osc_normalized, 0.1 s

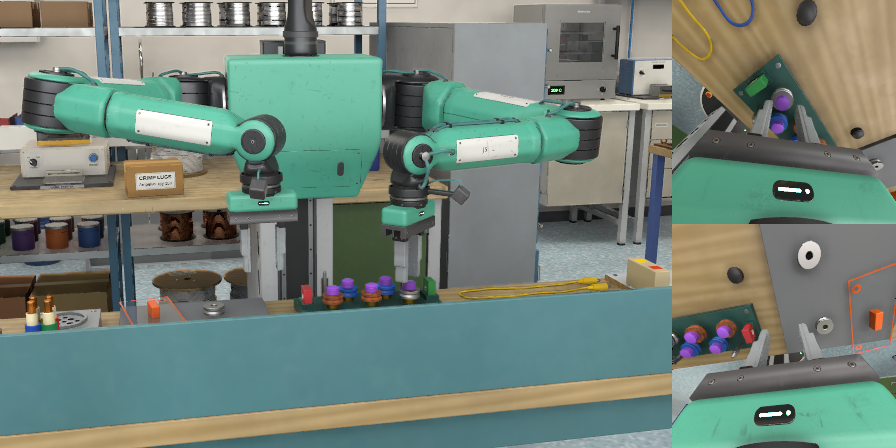R 558 -124 105, 0 0 -100, 6 -100 0, 43. L 541 126 73, 0 0 -100, 75 -66 0, 34. Base. Camera 1965 -222 500, -96 15 -23, 15 99 0

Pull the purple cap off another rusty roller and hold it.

[0.000, 0.000, 0.000, 0.000, 0.000, 0.000, 0.22, 0.005, -0.099, 0.008, -0.002, -0.001, -0.120, 0.38, 0.000, 0.000, 0.000]
